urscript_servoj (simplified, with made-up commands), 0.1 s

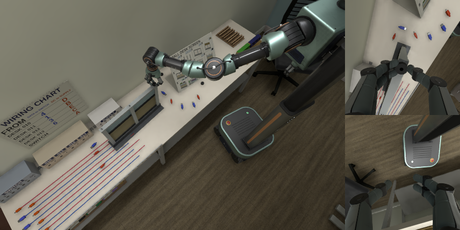R joints -49 9 120 9 -74 -85, 130 -256 84, -5 4 -100, 2 100 4, 45, tips 0 -31 145, 12 30 146, -12 30 146. L joints 20 64 47 58 -87 -3, 384 743 294, 2 1 -100, -82 -57 -2, 17, tips 0 17 145, 12 -16 147, -12 -17 146. Torso joints 878. Base. Camera -274 971 1271, 39 -21 -90, -47 -88 0
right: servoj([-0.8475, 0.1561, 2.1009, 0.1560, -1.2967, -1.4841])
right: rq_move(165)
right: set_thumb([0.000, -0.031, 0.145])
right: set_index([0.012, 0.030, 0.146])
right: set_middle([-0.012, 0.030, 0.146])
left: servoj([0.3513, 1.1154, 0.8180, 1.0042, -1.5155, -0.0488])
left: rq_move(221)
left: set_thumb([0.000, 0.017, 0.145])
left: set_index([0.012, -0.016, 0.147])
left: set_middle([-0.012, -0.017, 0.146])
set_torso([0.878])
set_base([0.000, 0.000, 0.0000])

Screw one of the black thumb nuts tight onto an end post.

right: rq_move(164)
right: set_thumb([0.000, -0.032, 0.145])
right: set_index([0.012, 0.031, 0.146])
right: set_middle([-0.012, 0.031, 0.146])
left: servoj([0.3635, 1.1138, 0.7985, 1.0080, -1.5180, -0.5709])
left: rq_move(252)
left: set_thumb([0.000, 0.011, 0.143])
left: set_index([0.012, -0.011, 0.145])
left: set_middle([-0.012, -0.014, 0.145])
